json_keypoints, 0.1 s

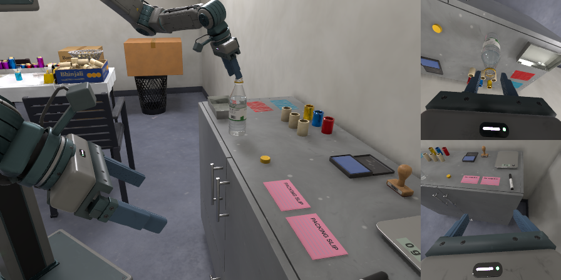R 720 -80 204, 38 66 -64, 86 -51 -2, 102. L 481 588 229, 22 35 -91, -85 53 0, 45. Camera 992 -314 454, -51 75 -42, 83 56 -1
{"right": {"points": [674.0, -160.1, 280.9, 667.6, -49.1, 204.9, 772.4, -111.6, 202.7]}, "left": {"points": [454.4, 545.8, 338.0, 453.1, 604.8, 228.6, 508.1, 570.4, 228.7]}}

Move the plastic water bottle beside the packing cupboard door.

{"right": {"points": [674.0, -160.1, 280.9, 667.5, -49.1, 205.0, 772.3, -111.6, 202.9]}, "left": {"points": [463.1, 554.4, 314.8, 462.1, 614.0, 205.7, 517.2, 579.8, 205.8]}}
